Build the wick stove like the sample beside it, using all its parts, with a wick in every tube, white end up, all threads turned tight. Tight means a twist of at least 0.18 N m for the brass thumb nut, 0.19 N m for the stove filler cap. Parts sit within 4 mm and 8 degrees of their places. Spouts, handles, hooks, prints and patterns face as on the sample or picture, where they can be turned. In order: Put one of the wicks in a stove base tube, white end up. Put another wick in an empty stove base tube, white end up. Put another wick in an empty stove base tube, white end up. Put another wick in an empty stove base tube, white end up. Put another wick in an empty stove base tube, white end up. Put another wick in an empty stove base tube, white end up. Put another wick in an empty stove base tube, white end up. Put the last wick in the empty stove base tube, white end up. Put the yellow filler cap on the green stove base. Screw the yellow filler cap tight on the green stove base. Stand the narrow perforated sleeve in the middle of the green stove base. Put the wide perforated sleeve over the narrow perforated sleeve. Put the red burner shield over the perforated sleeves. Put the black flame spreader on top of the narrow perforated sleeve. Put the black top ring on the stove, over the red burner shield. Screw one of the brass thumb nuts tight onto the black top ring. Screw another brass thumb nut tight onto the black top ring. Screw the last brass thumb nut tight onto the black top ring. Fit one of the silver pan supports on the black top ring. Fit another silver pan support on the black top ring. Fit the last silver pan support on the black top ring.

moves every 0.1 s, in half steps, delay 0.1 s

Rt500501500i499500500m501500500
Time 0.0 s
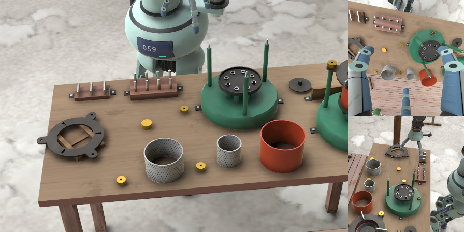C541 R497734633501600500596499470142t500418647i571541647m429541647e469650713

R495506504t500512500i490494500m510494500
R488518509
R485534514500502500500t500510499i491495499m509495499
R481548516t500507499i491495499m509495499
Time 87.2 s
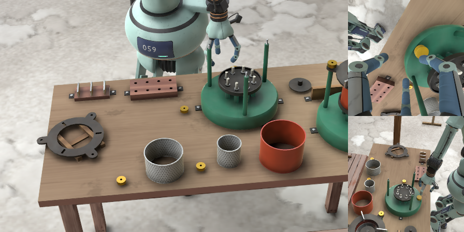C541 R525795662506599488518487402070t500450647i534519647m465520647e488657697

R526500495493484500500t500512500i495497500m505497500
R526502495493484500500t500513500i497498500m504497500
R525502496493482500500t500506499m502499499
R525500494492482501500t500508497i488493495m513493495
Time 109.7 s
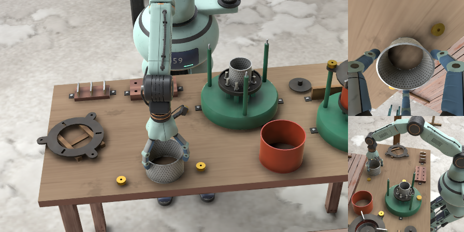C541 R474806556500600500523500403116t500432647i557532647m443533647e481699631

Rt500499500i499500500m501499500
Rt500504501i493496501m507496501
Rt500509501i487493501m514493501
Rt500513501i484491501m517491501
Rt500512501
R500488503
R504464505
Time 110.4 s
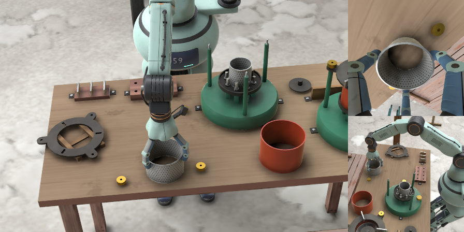C541 R474806556500600500523500403112t500434647i555531647m445531647e481699631

R514442515
R530428533
R544426551
R551432559
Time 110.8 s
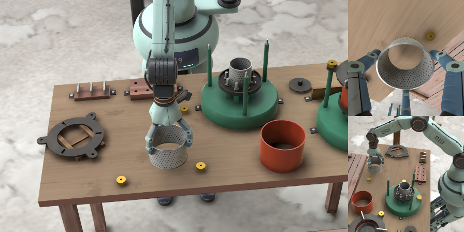C541 R478793561500600499523499403112t500434647i555531647m445531647e482690637

R555440564
R556446565
R558446566
R558446566
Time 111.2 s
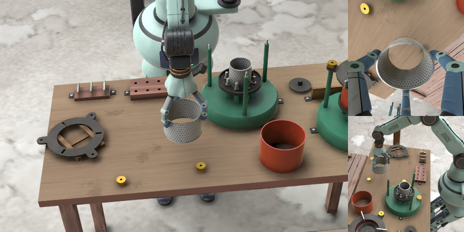C541 R490780575500600499523499403112t500434647i555531647m445531647e488674649

R558448566
R559448567
R558448566
R557446568
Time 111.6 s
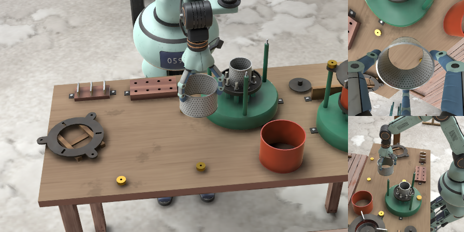C541 R503768590500600499523499403112t500434647i555531647m445531647e492663663

R558448566
R558448566
R558448566
R558448566
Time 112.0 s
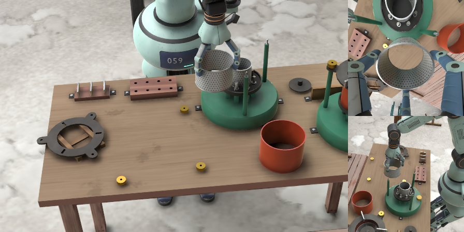C541 R516756605500600499523499403112t500434647i555531647m445531647e493655678

R559454567
R564464571
R559492567
R554530561
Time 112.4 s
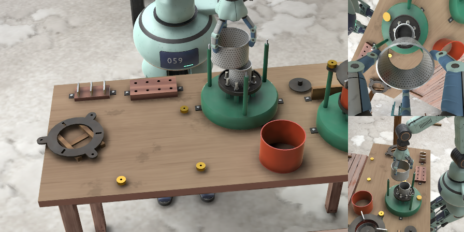C541 R530748620500600499523499403112t500434647i555531647m445531647e492651690

R542564544
R527586528
R513588512
R505572504
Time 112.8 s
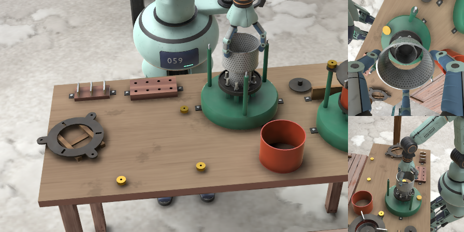C541 R538763629500600500523500403112t500434647i555531647m445532647e495652689

R502546501
R499520502
hold
R500498500
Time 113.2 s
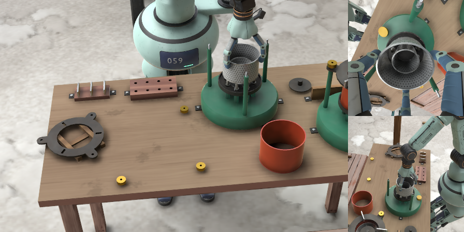C541 R538771629500600500523500403112t500434647i555531647m445532647e498654684

hold
hold
R500504500499500502500
R498510499i485490501
R498522499
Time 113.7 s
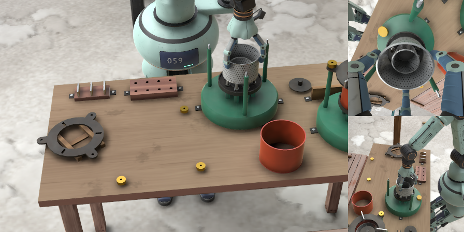C541 R538772629499600500523500403112t500434647i555531647m445532647e499654684

R498532499
R501530498498500499500
R500520500
R500514500
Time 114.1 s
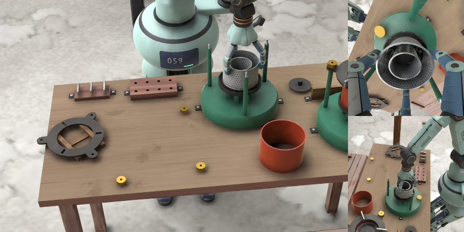C541 R538778629500600499523499403112t500434647i555531647m446532647e501655681

R500510500
R500506500i484491500m515490500
hold
hold
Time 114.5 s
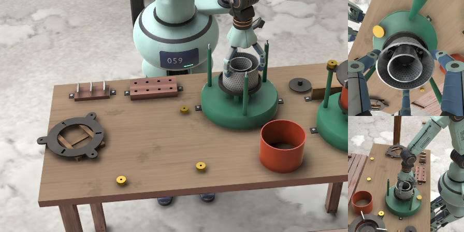C541 R538780629500600499523499403112t500434647i555531647m445531647e501656680

Rt500506501i492496501m508495501
R500500500t500501500i501500500m500501500
R500498500t500498500i502501500m498501500
R500494500t500496500i504502500m497502500
R500478500t500490500i509505500m491505500
R501460498t500489501i514509500m486509500
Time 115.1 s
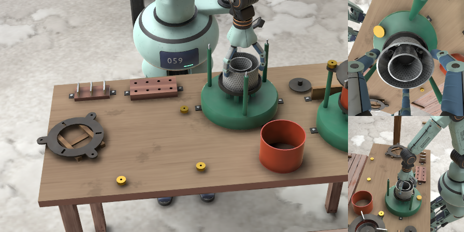C541 R538779629500600499523499403120t500430647i558533647m442533647e501656680

R508450483t500492500
R515450464t500495499
R527464435m499500500
R537482415
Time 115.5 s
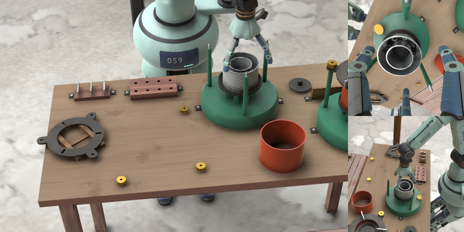C541 R540768623500600499523499403142t500419647i571541647m429542647e499654683

R541500406
R539508405500500500500
R538510403
R538512406
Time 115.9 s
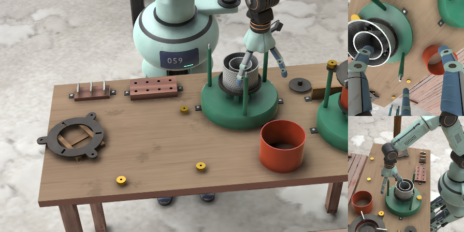C541 R549768602500600500523500403142t500418646i571541647m429541647e507662669

R540516407
R540518407
R538526406
R536538409
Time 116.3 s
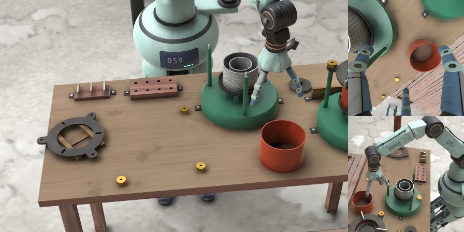C541 R557772581500600500523500403142t500418646i571541647m429541647e516677654

R532556424
R527570438498500499500
R519570459
R508560479
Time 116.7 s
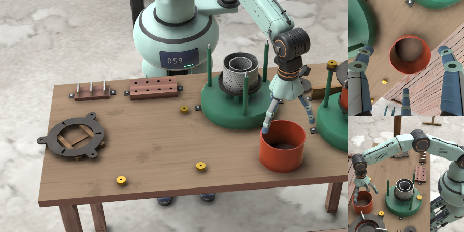C541 R563785566499600501523501403142t500418646i571541647m429541647e523698641

R502532494
R500512500
hold
hold
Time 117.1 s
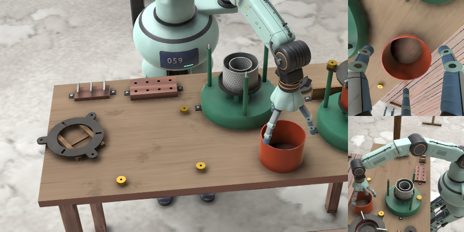C541 R564791565500600500523500403142t500418646i571541647m429541647e524704638

R500518497
R498536496
R500546497
R500544500
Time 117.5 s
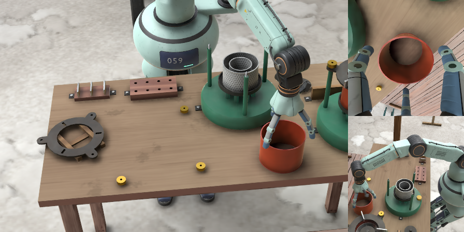C541 R564796564500600500523500403142t500418646i571541647m429541647e525706638

R500528500
hold
hold
hold
Rt500506501i495497500m504498500
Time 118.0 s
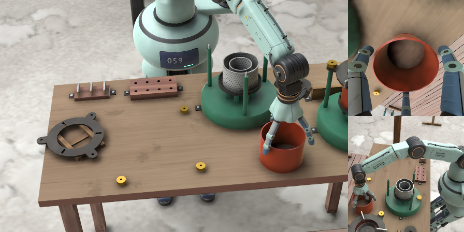C541 R564801564500600500523500403142t500418646i571541647m429541647e525709637

hold
Rt500505500m504498500
Rt500503499i497498499m503498499
Ri497498500m503498500
Rt500503500i496498500m504498500
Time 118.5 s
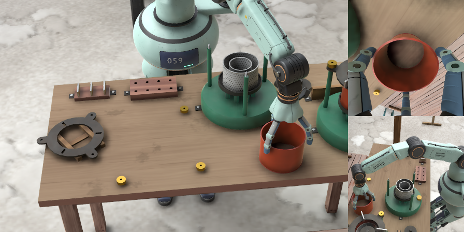C541 R564801564500600500523500403135t500425647i565538647m435538647e525709637

Rt500504500i496498500m501499500
Rt500499500i496498500m499500500
Rt500504502i494497502m507496502
Rt500510503i488492503m516491503
Rt500516503i482489503m522488503
hold
R500488500i481489502m519488503
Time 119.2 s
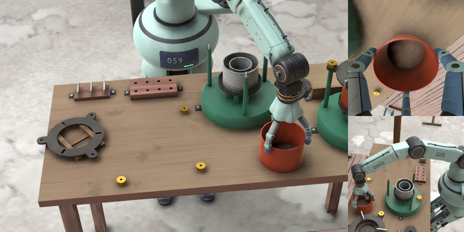C541 R564801564500600500523500403129t500427647i562535647m437537647e525709637

R500464500
R499432502m519487503
R498406503
R498396506
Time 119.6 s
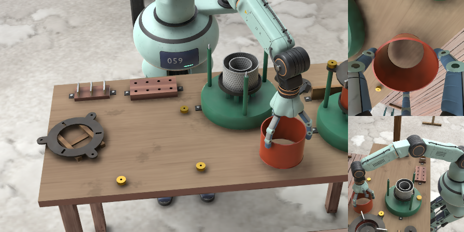C541 R564793564500600500523500403128t500427647i561535647m437537647e524705638

R497394508
R496394512
R492396517
R490396523
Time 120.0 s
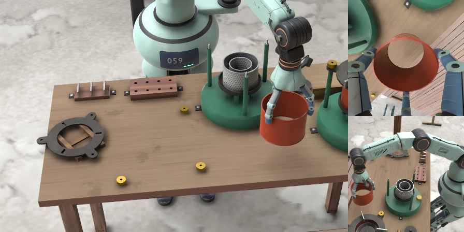C541 R563770566500600499523499403128t500427647i561535647m437536647e522695642

R488398529
R485404539
R479412552
R472428567
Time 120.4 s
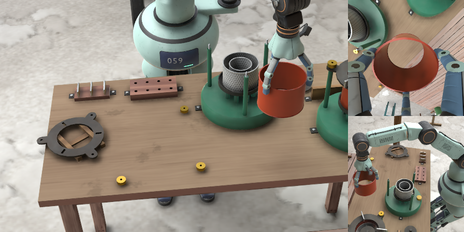C541 R561748572500600499523499403128t500427647i561535647m437536647e519684649

R467448580
R463470592
R461490595
R462502597
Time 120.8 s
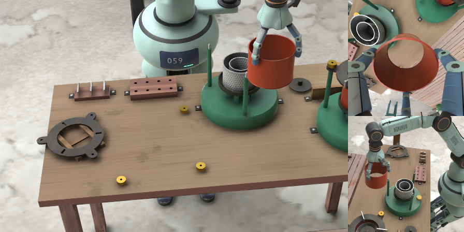C541 R554736589500600499523499403128t500427647i561535647m437536647e510666665

R462506597
R461510595
R461516595
R464528591
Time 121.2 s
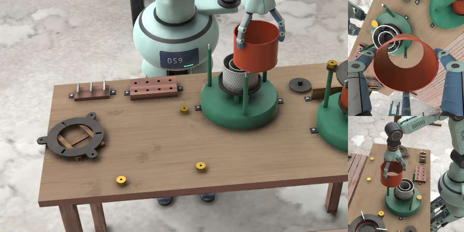C541 R545738611500600499523499403128t500427647i561535647m437536647e499654683

R468546579i482488502m519486503
R477558558
R488558529
R496544509
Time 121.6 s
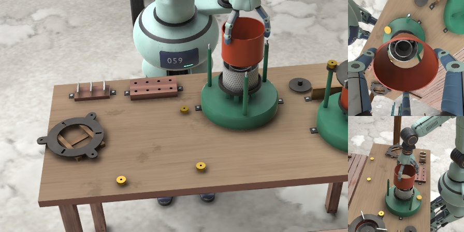C541 R538748628500600499523499403128t500427647i561535647m437536647e492650694

R499520502
hold
hold
hold
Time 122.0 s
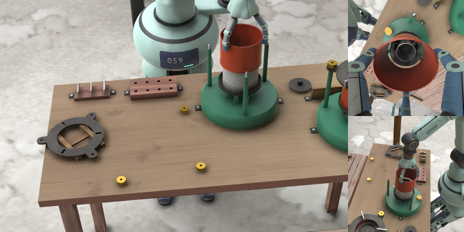C541 R538754629500600500523500403128t500427647i561535647m437536647e493651693

R502502497
R502510497
R501526498
R500540500
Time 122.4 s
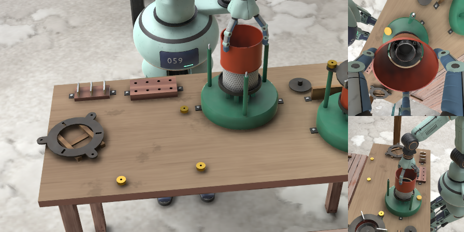C541 R538755629500600500523500403128t500427647i561535647m437536647e493651692

R500558500
R501568498
R500562500
R500548500
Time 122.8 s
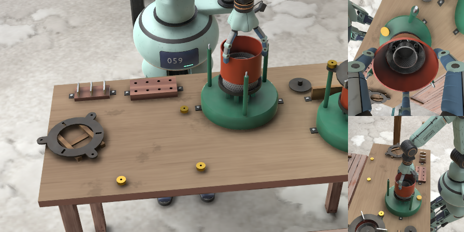C541 R538767629500600500523500403128t500427647i561535647m437536647e497653686

R499530502
R500516500
hold
hold
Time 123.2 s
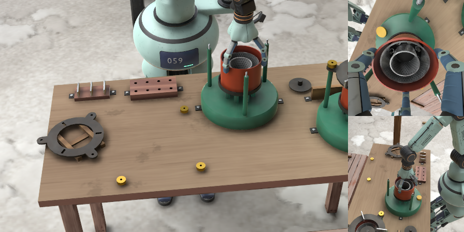C541 R538774629500600500523500403128t500426647i561535647m437536647e500654683

Rt499514502
hold
R500502500t499511502i487491503m514490503
Rt500504501i496497501m505497501
R499500502t500499500i501501500m499501500
R500498500t500497500i503502500m497502500
R500494500t500495500i504502500m496502500
R500480500t500492500i508504500m494503500
R503462502t500495500
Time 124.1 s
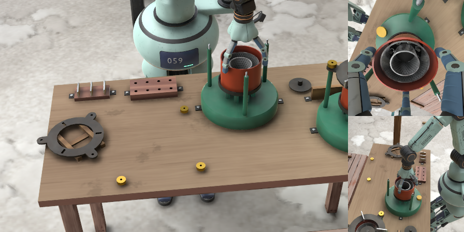C541 R538773629500600500523500403139t500421647i566538647m433539647e499654683

R515450506
R527452510t500501500m500501500
R521470508
R508490503
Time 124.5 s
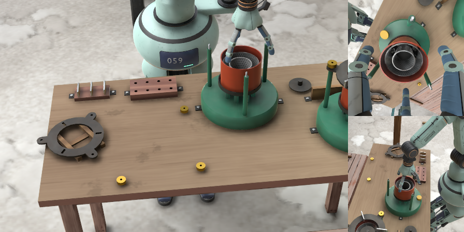C541 R542763630500600499523499403142t500418647i571541647m429541647e497652688

hold
hold
R508476503t500505500i495497500m505497500
R521456508t500512500i489494500m510494500
R550460520t500512500m510494500
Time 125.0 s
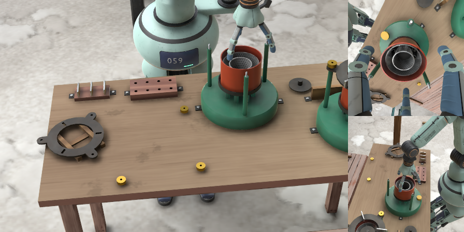C541 R543761631500600500523500403142t500420647i570540647m431540647e497652689

R579480532t500509499i491496499m509494499
R592500537t500506499i491495499m509494499
R592518537t500505500i491495500m510494500
R591530539t500506500i490494500m511494500
